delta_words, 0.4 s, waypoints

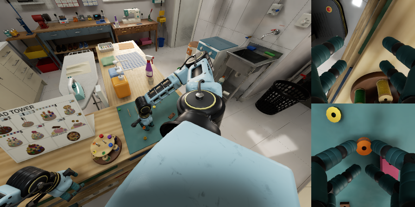R -62 620 319, 0 100 -1, -71 0 71, 16, tips 19 -15 131, 19 17 131, -19 10 129, -19 -11 129. L -375 607 17, 0 100 0, -78 0 62, 48, tips 19 32 131, 19 -32 131, -19 -32 131, -19 32 131. Base. Head -60 50. Camera 684, 0 77 63, 100 0 0

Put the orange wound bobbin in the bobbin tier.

R left 108 up 47 near 38 ccw 30 close 15t500504499i500493498m500500500r500500500 L left 1 tipaway 0 close 1t500500500i500500500m500500500r500501500 B500500500 E500500
